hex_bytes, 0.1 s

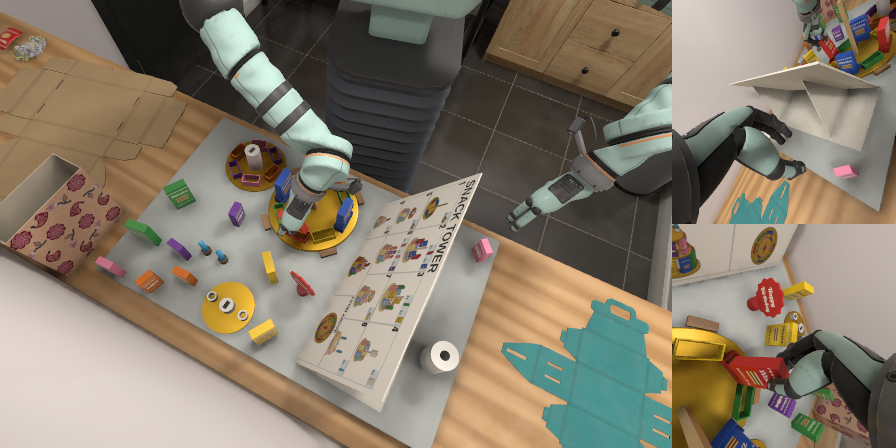R -65 704 344, -24 90 36, -45 22 -87, 13, tips 12 24 105, 21 49 106, 5 50 105. L 368 585 302, 0 100 1, 83 0 55, 36, tips 13 -15 105, 21 -63 106, 5 -64 106. Base. Camera 825, 4 90 43, 100 -4 0

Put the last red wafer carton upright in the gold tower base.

7FB8097FA80281B838FF98008008008008008008008008008008008008008008008CD800800800800800800800800800800800800
